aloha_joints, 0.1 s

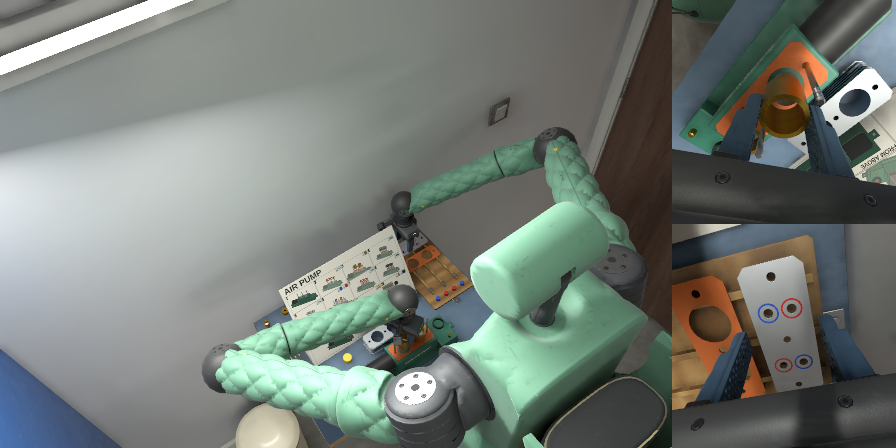R joints 78 40 -112 91 -102 60 -34, 777 -227 55, 0 0 -100, 100 0 0, 59. L joints 65 34 -104 130 -124 83 40, 443 25 129, -1 0 -100, 87 50 -1, 38. Torso joints 897. Base. Camera -205 496 1636, 58 -28 -76, -53 -84 -10
[1.134, 0.598, -1.810, 2.265, -2.165, 1.451, 0.701, 0.35, 1.357, 0.697, -1.953, 1.586, -1.772, 1.053, -0.599, 0.54, 0.897, 0.000, 0.000, 0.000]

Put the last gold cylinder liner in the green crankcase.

[1.133, 0.597, -1.810, 2.264, -2.165, 1.451, 0.700, 0.30, 1.357, 0.697, -1.953, 1.586, -1.772, 1.053, -0.599, 0.54, 0.897, 0.000, 0.000, 0.000]
